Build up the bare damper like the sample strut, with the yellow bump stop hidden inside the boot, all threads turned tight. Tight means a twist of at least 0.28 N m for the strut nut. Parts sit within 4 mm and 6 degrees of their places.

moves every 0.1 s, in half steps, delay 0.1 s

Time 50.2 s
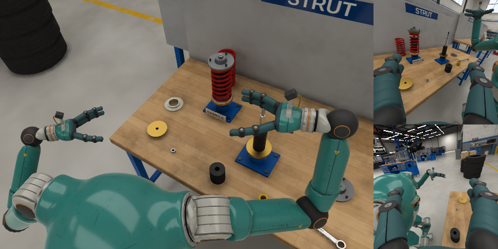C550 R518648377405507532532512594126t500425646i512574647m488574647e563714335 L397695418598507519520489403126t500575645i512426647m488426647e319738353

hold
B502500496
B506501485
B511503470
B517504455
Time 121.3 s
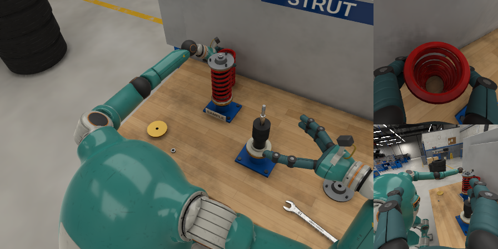C550 R542648354432507573573512567126t500425646i512574647m488574647e562714295 L525733538577557528534500406077t500550646i512456646m488456647e428703468

Li500503500m500504500
Lt500480499i500512498m500514498
Lt500465495i500521496m500525496
L499496502t500462493i500523495m500529495
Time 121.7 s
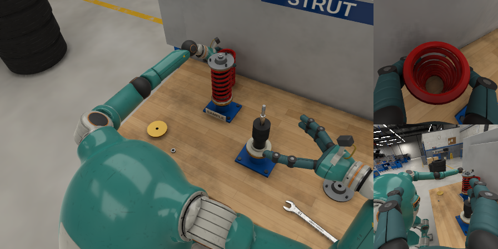C550 R542648354432507573573512567126t500425646i512574647m488574647e562714295 L525733538577557528534500406070t500548645i512464646m488458647e428703468

L498480503t500462491i500529493m500535492
L499462502
L502448501501502498500i500529493
L506444494m500536491
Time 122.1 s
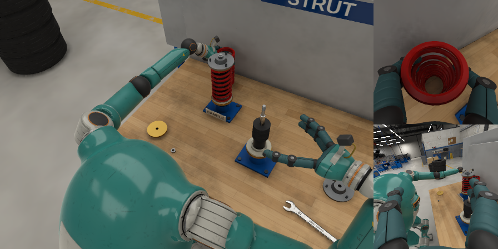C550 R542648355432507573573512567126t500425646i512574647m488574647e562714295 L525731539577558528534500406065t500543644i512465645m488458646e427702469

L510442487500504500500
L518438481499506502500
L529426473500508500500e527470502
L538420467499510502500e534466494
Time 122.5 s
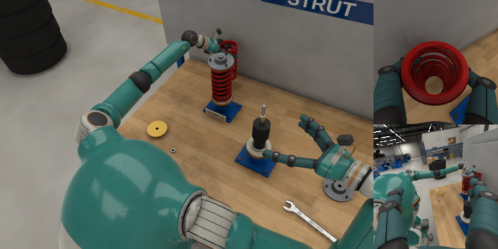C550 R542648354432507573573512567126t500425646i512574647m488574647e562714295 L528719536578558525531500405065t500543644i512465645m488458646e428697470

L544414461500510500500e534458497
L545414459500510500500e533452496
L541414457500510500500e534450494
L541414454499510502500e534448490
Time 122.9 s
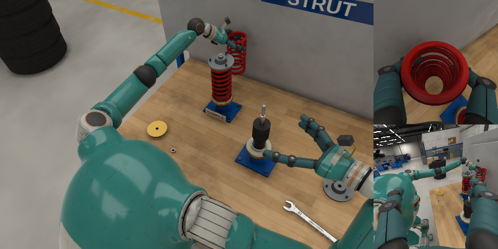C550 R542648354432507573573512567126t500425646i512574647m488574647e562714295 L537703528580557519524500403065t500543644i512465645m488458646e435689469

L538416450499510502500e531452490
L534418446500510500500e524458491
L530418441500510500500e519460490
L526416436500510500500e516462488
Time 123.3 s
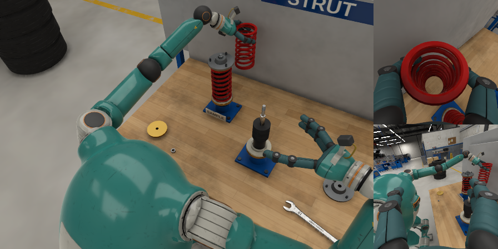C550 R542648354432507573573512567126t500425646i512574647m488574647e562714295 L546687517581558513516500401065t500543644i512465645m488458646e442680467

L523426432499510502500e516468488
L521424431500512500500e513466489
L516426428500512500500
L513426426502510501500
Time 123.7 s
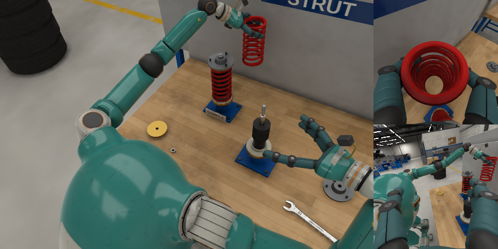C550 R542648354432507573573512567126t500425646i512574647m488574647e562714295 L551672503582558506508499400065t500543644i512465645m488458646e446673465

L511430425499510502500
L510434423499510502500
L508438419500510500500
L503442416500510500500
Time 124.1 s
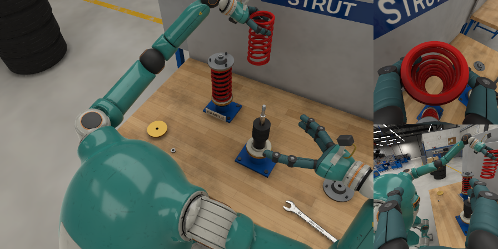C550 R542648354432507573573512567126t500425646i512574647m488574647e562714295 L554658486582558501501499400065t500543644i512465645m488459646e448667463

L499446414500510500500
L498450411499512502500
L495458409499512502500
L489464408500512500500
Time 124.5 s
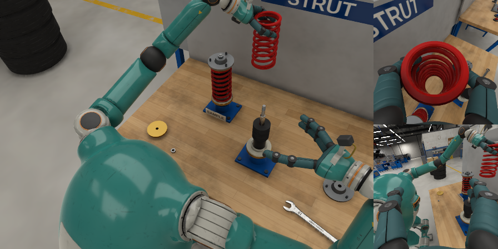C550 R542648354432507573573512567126t500425646i512574647m488574647e562714295 L554648467582558494493499400065t500543644i512465645m488459646e450663462

L484474408500510500500
L481480406499510502500e508504493
L479486405501510503500
L476492405499510502500
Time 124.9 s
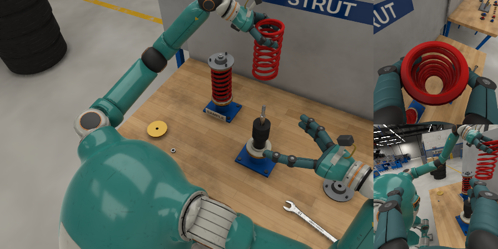C550 R542648354432507573573512567126t500425646i512574647m488574647e562714295 L551644447581557488486499401065t500543644i512465645m488459646e451663461

L476496410500510500500
L479496414500510500500
L484496424501510503500
L488496433501508503500
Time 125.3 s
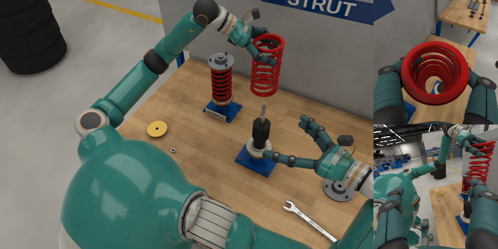C550 R542648354432507573573512567126t500425646i512574647m488574647e562714295 L546644428580557482479499402065t500543644i512465645m488459646e453665460

L492498449500506500500
L496498463500504500500
L498498480
hold
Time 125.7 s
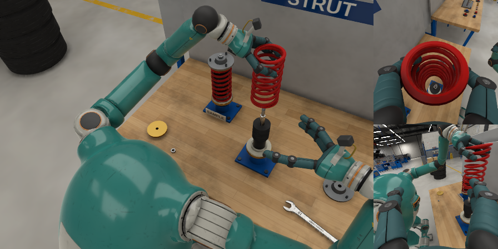C550 R542648354432507573573512567126t500425646i512574647m488574647e562714295 L545645417579557479475499403065t500543644i512465645m488459646e455665458

hold
hold
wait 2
L496492500
hold
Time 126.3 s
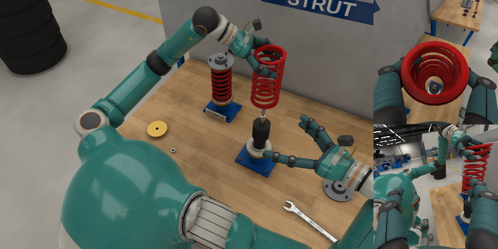C550 R542648354432507573573512567126t500425646i512574647m488574647e562714295 L545645417579557479475499403064t500543644i512465645m488459646e455664458

hold
hold
L497512494502500501500
L498528487503500502500e502526501
L499542490
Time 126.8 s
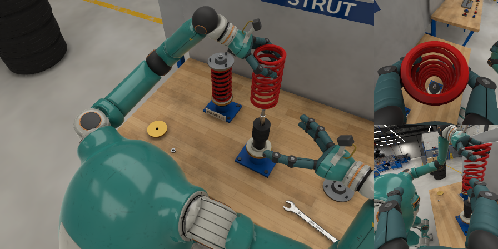C550 R542648354432507573573512567126t500425646i512574647m488574647e562714295 L545646417579557479475500403064t500543644i512465645m488459646e455665458

L499544497
L497552501
L497552501
L497552498
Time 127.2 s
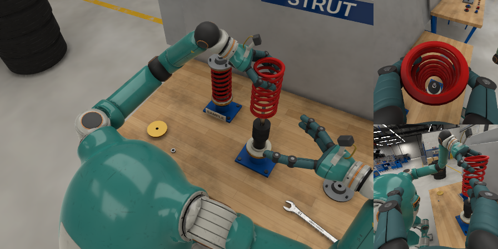C550 R542648354432507573573512567126t500425646i512574647m488574647e562714295 L545657416579558480475500403064t500543644i512465645m488459646e455673459

L498552499
L497552501
L497552501
L496552500
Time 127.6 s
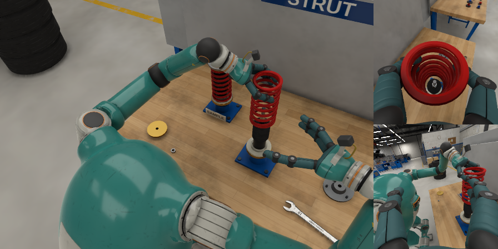C550 R542648354432507573573512567126t500425646i512574647m488574647e562714295 L545670416579558480475500403064t500543644i512465645m488459646e452682461

L497552501
L498552499e490544497
L498552499i500527494e489544496
L497552498e485538498
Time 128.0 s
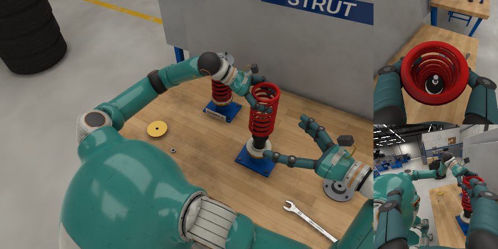C550 R542648354432507573573512567126t500425646i512574647m488574647e562714295 L545682416579558480475500403064t500543644i512465645m488459646e449692461

L497552501e483534502
L497552501
L497546501
L497536498
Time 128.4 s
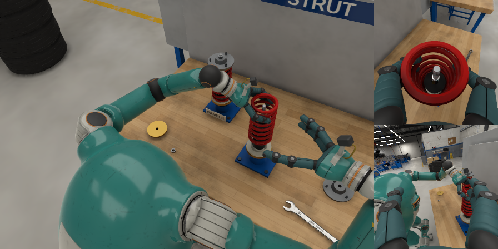C550 R542648354432507573573512567126t500425646i512574647m488574647e562714295 L545695416579558480475500403064t500543644i512465645m488459646e445701461

L497528498502500501500
L498514499
hold
hold
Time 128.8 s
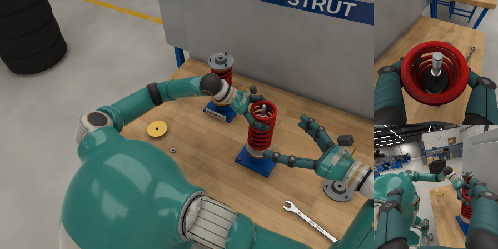C550 R542648354432507573573512567126t500425646i512574647m488574647e562714295 L545702416579558480475501403064t500543644i512465645m488459646e443705460

hold
L497502498
L496510495
L496514495
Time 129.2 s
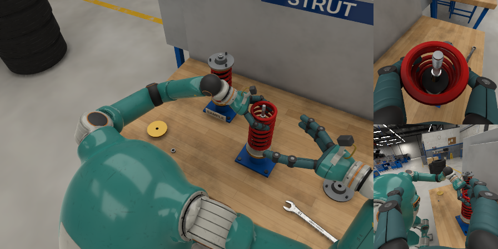C550 R542648354432507573573512567126t500425646i512574647m488574647e562714295 L545703415579558480475501403064t500543644i512465645m488459646e443705460

L498514496
L498514499
L498512499
L497506501
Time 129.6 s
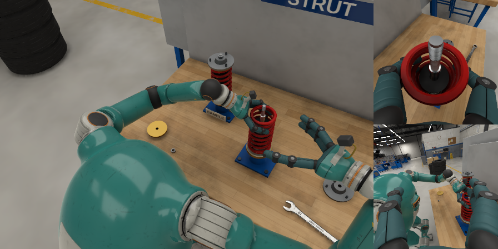C550 R542648354432507573573512567126t500425646i512574647m488574647e562714295 L545708415579558480475501403064t500543644i512465645m488459646e442708460

hold
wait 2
L498498499t500482498i500514499m500519497
Lt500501500i500501500m500500501
Lt500501500i500499500m500499500
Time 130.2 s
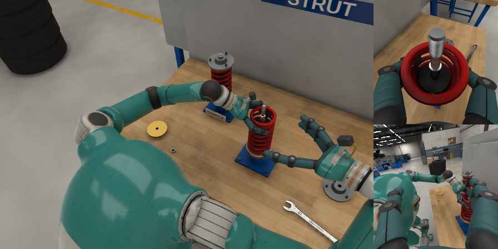C550 R542648354432507573573512567126t500425646i512574647m488574647e562714295 L545709415579557480475501403066t500544644i512465645m488458646e441709459

Lt500501500i500498500m500498500
Lt500501500i500497500m500498500
L500500500500500500500t500506501i500489501m500494500
Lt500515501i500479501m500485500
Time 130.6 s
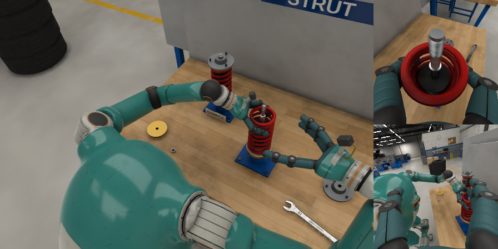C550 R542648354432507573573512567126t500425646i512574647m488574647e562714295 L545708415579558480475500403074t500548644i512460645m488454647e441709460

Lt500513501i500478500m500485499
L498502499t500505500i500489500m500492499
Li500499500m500500499
Lt500498500i500503500m500503500
Li500503500
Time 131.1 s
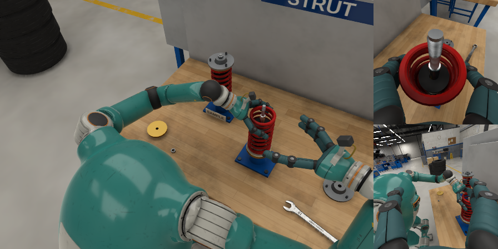C550 R542648354432507573573512567126t500425646i512574647m488574647e562714295 L545708415579558480475500403100t500558645i512441646m488442646e441709460

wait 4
L502500501
hold
hold
hold
L482486503t500505500i500495500m500495500
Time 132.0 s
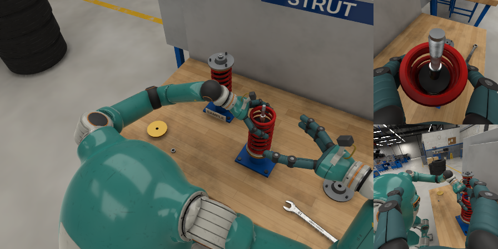C550 R542648354432507573573512567126t500425646i512574647m488574647e562714295 L545709415579558480475501403099t500558645i512443646m488443646e441709459

L461472507
L445462514
L439456518
L441460519
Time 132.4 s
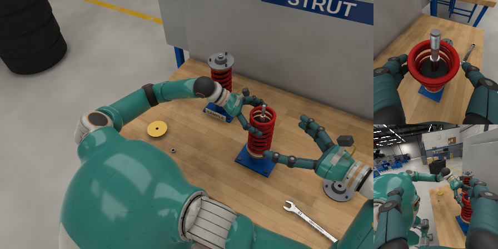C550 R542648354432507573573512567126t500425646i512574647m488574647e562714295 L538703417579558480475501403107t500563645i512438646m488439646e437707463

L442470524
L435478543502498501500
L424486562502496501500e417498523
L418492573502494501500
